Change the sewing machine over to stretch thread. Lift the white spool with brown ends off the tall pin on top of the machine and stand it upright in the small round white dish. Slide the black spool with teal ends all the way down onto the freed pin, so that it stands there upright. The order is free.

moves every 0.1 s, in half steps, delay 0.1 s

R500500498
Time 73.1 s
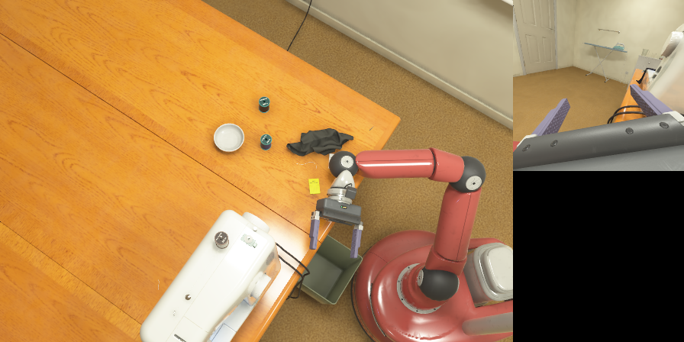C572 R552844311485507401409460511110e647853367

R500494498
R500482498e500484500
R502466498e500466500
R502454498e500454500
R500444500e498452498
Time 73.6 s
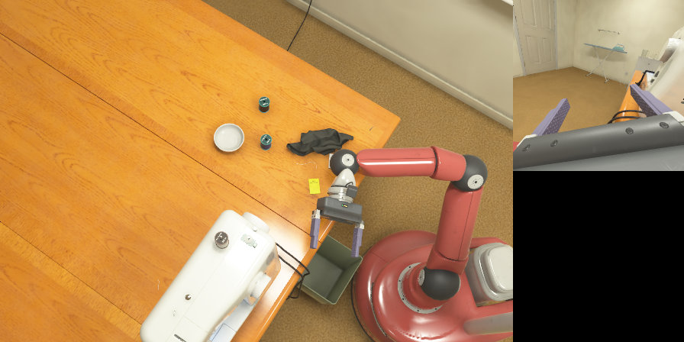C572 R552839311485507401409460511110e647850367

R500444498e498454498
R500452498e500456500
R502458498e500456500
R500456498e500456500
R500456498e500456500
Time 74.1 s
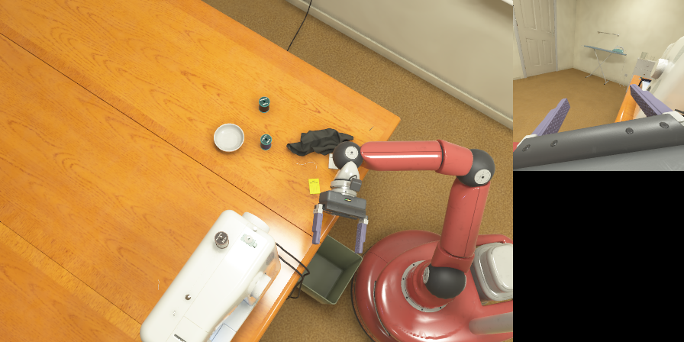C572 R552826311485507401409460511110e647838367

R500458498e500458502
R502462498e502458502
R502472498e501462504
R500486498
hold
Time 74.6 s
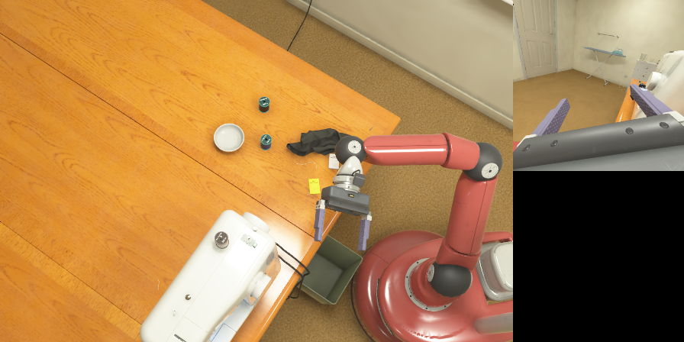C572 R552817311485507401409460511110e647826367

hold
hold
hold
R488484497502506498500
R475470494503512497494
R463458492504520493500
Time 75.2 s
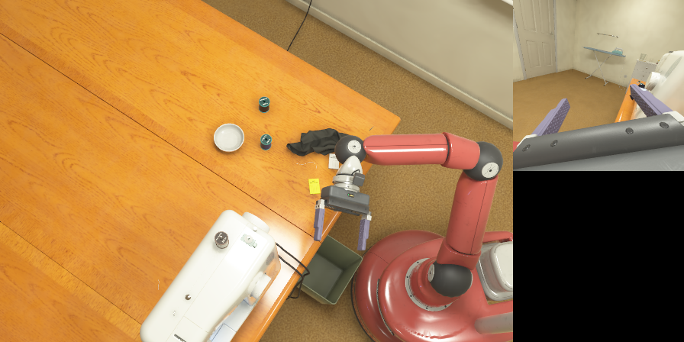C572 R550815311483508402409461513110e646824365

R458454495504526491493
R454450496507532489500
R452450495505536487496
R454454494505538487500
R456456496503538486495
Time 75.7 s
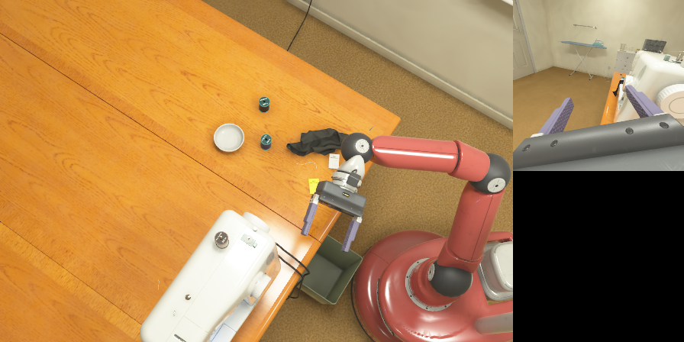C572 R539804310459515410412469535095e647814351

R457458499503538486500
R459458499503538486495
R462460498501538486500
R462462498499538485495
R462462498499536487500
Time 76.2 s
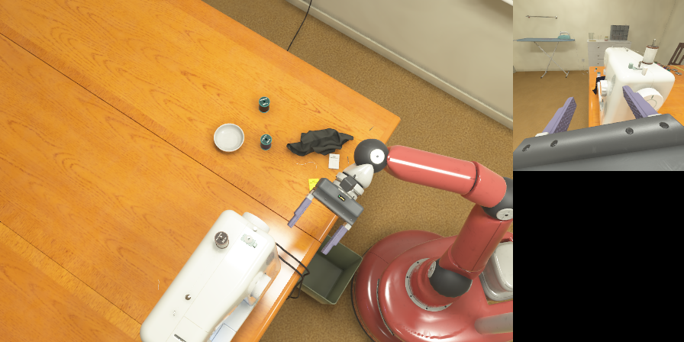C572 R529794309436523426423477559085e648807336

R461462500499536487495
R459464499497538487500
R458464497497538487496
R458464497497538487500
R455464498497538487495
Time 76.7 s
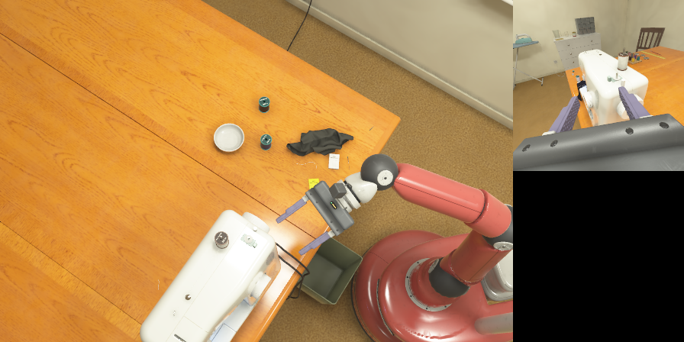C572 R518784309418531452447488584071e641802314

R455464498495538487500
R453464498494536489497
R453464498494532490500
R456466496493528492500
R460470497495524495500
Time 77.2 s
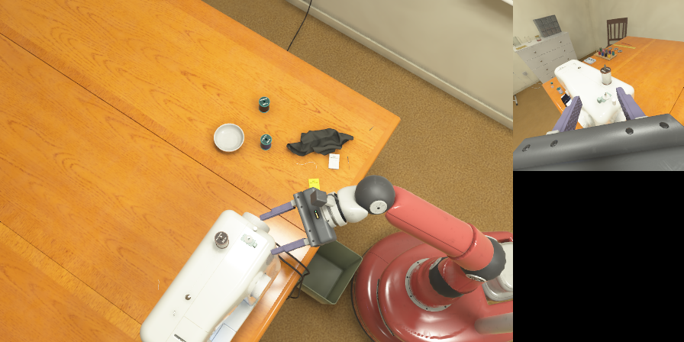C572 R507776308411539476472495596063e626803300

R466474499497520495497
R474478498497514497500
R480486500497508497500
R491490502
hold
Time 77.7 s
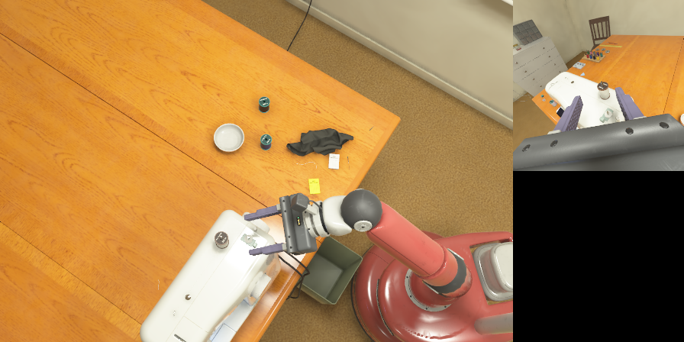C572 R498771307410543489487500599060e606810297

hold
hold
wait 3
R503498503
hold
hold
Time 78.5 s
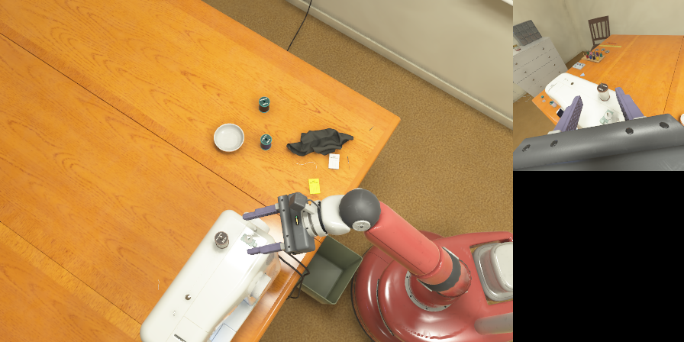C572 R498770307410542488487500599060e606810297

hold
R487510501500500500496
R473524502500500500491
R457536501
R454540502500502502496
R456538503
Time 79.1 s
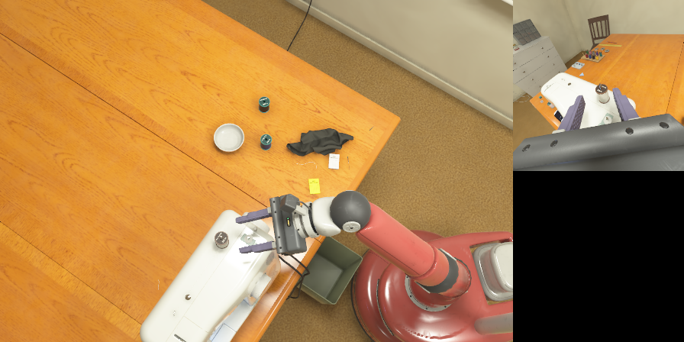C572 R493774307410543488487500599051e604811295

R463532502
R471524502
R481516502
hold
R500500502
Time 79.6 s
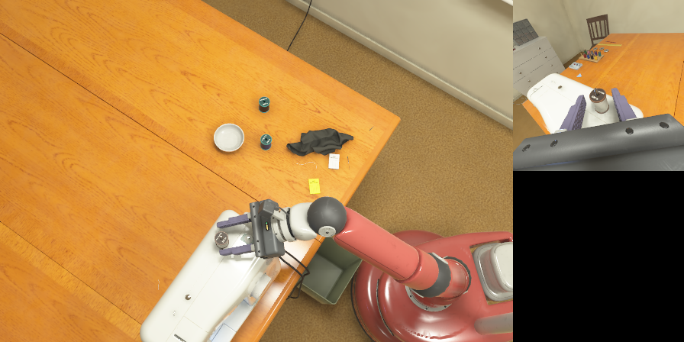C572 R483782307410542489488500599047e601812294

R502498502
hold
R502500502500500500465
hold
hold
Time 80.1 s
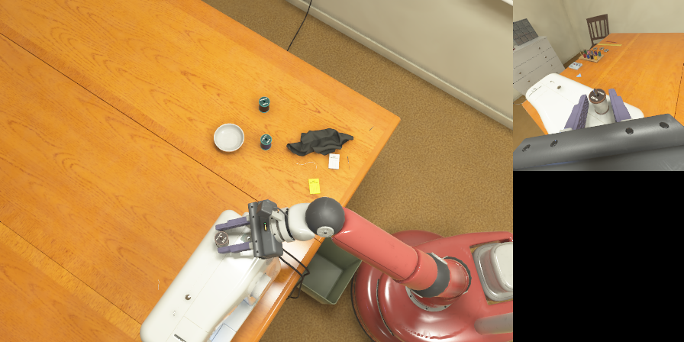C572 R483783307410542489488500599028e601813294

hold
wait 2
R502482502
R502466502
R503460503499500504500
R503458503498498510500
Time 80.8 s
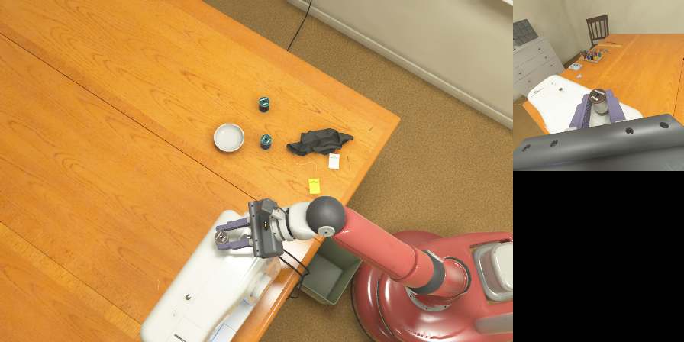C572 R483779307410542490488500599028e596815298

R508454502498500516500
R505456503498500518500
R508458502498500518500
R507466504499500514500
R514476511498500508500
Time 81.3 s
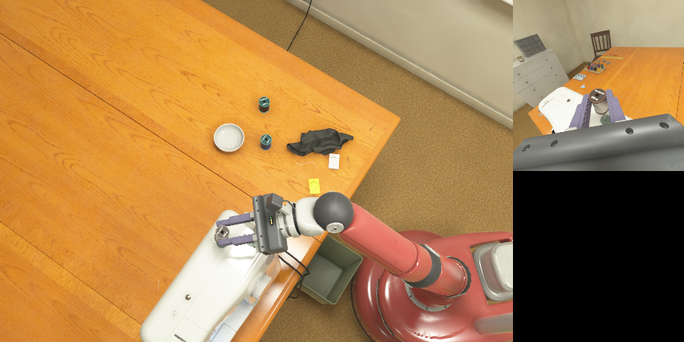C572 R484768307405530488488500599028e598813299

R523484524
R536494541500498500500
R548504554e546478496
R557516568500496498500e560474499
R563528575501496496500
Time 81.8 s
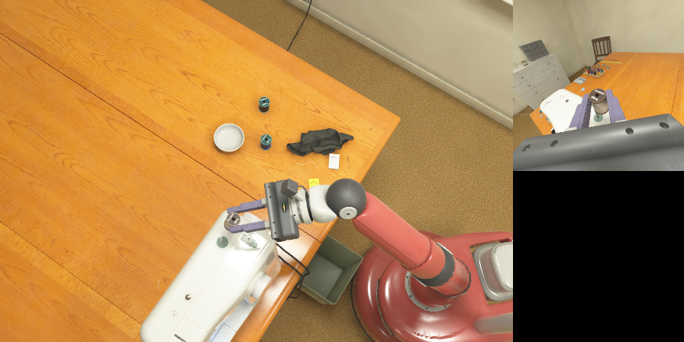C572 R492767316405528487487500599028e608809299

R564538582501496496500
R561546583501496494500
R556554582501494494500
R550562581501494494500
R542568579501494496500
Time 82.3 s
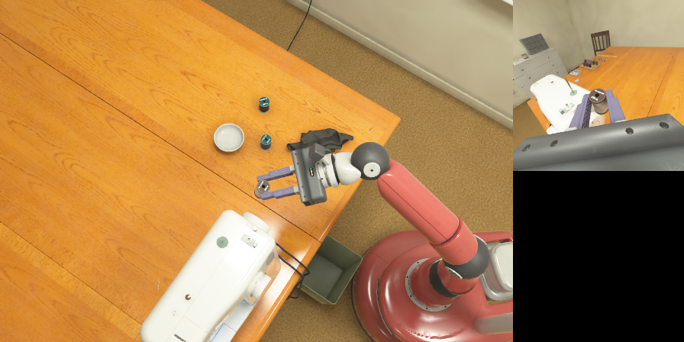C572 R507778337407531483482499598028e625804305

R532574579501494494500
R522578577501494494500
R512580576501494494500
R504580577501494494500
R493580578501494494500
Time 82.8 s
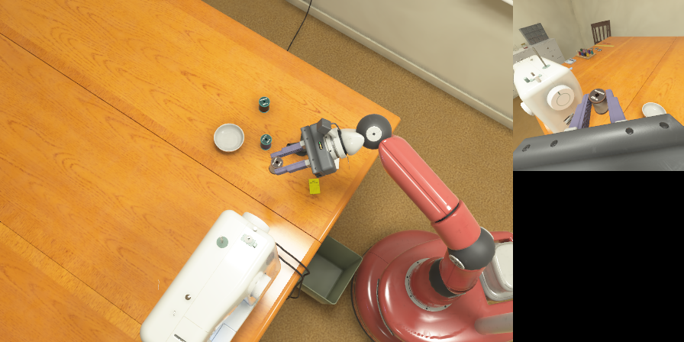C572 R513796355409535479477499597028e623804308

R485578579501494496500
R479576577501496496500
R475574576501496496500
R473572576501496496500e424544555
R473570576500496498500e429550560
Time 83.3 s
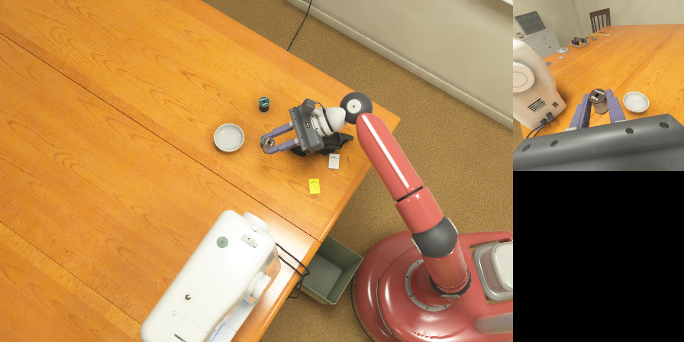C572 R508816375412539475472500596028e605811317

R475568574500496498500e441550563
R483560568500498498500
R487550561500498498500
R493540550
R497532540
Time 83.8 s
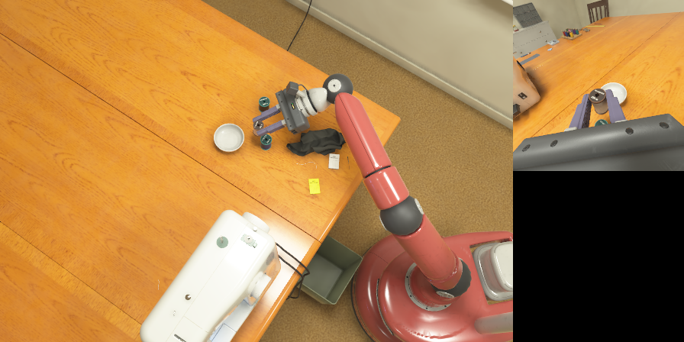C572 R502834395414542472469500595028e590825335

R502522527502500500500
R502512517
R502506509
hold
hold
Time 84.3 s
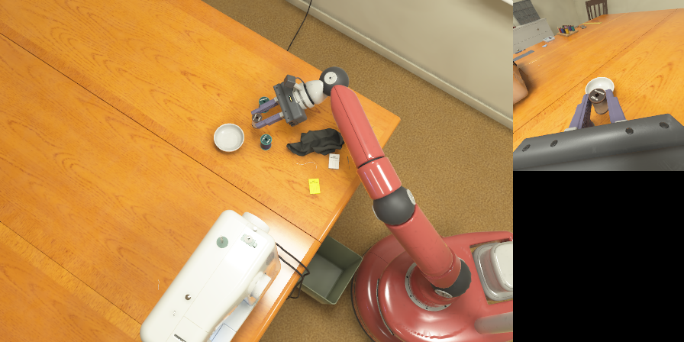C572 R502839401414542472469500595028e589827338

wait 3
R503496497
R503496497500498500500
R503496497
hold
hold
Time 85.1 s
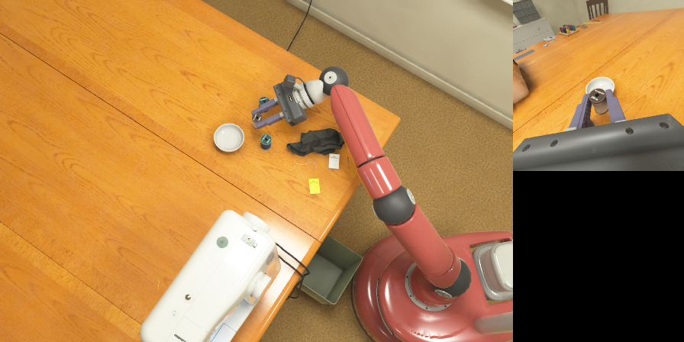C572 R502839400414542471468500595028e589827339

R481498492
R461500483
R438506476500502498500
R428512472
R430522472e464532498
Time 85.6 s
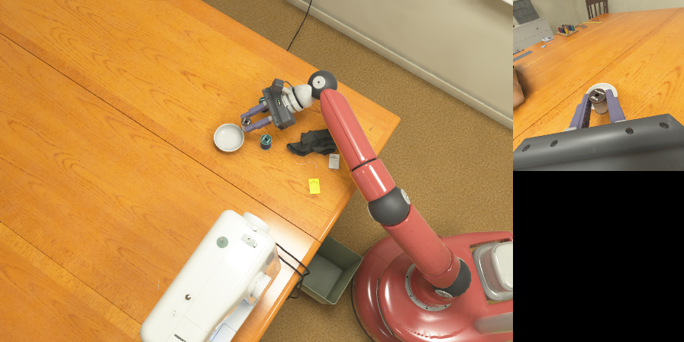C572 R493840397414543472469500595028e586830339

R441534479500500498500
R464540488
R483536492
R497530495
R500522498
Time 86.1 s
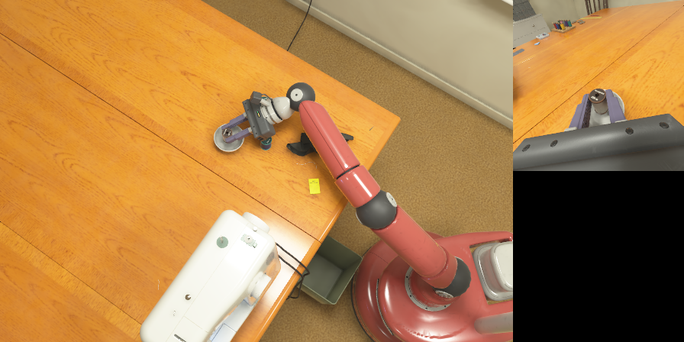C572 R482850393415544472469500595028e580835337

R502512498
hold
hold
hold
R502498498500500500515
hold
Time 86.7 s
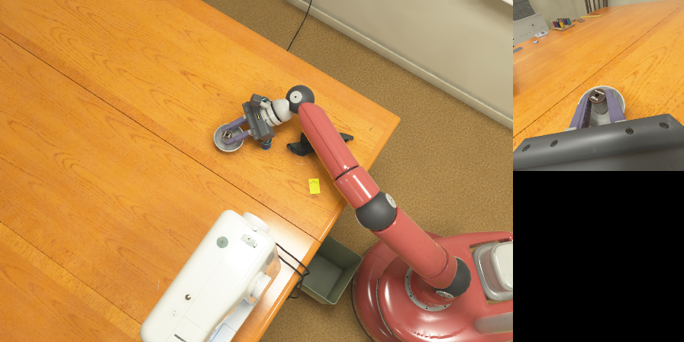C572 R482852393415544472469500595028e579835337

hold
hold
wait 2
R510482502
R520468504
R527458508502502500500
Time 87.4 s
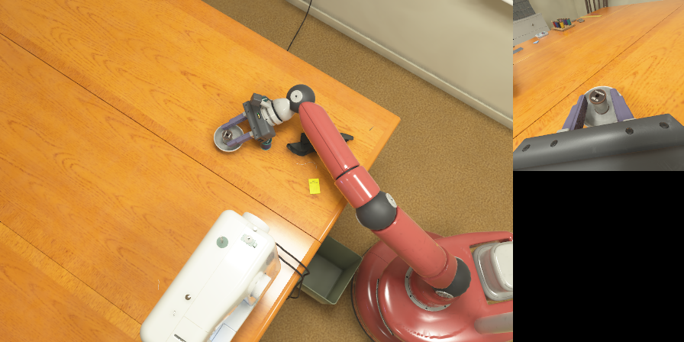C572 R483849394415544472469500595043e580834337

R530462511502504500503
R539470519500508502500
R553478530499514504504e520474486
R567482541499520506500e524466473
R579482548498528508505e532458468
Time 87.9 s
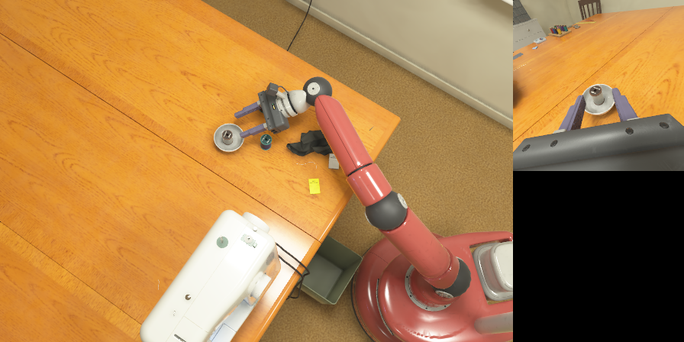C572 R493842399412542479476499597049e585830336

R586486554498532508500
R586490556500532508504
R577500552501528506500
R566508543501524504500
R554514534499518504500
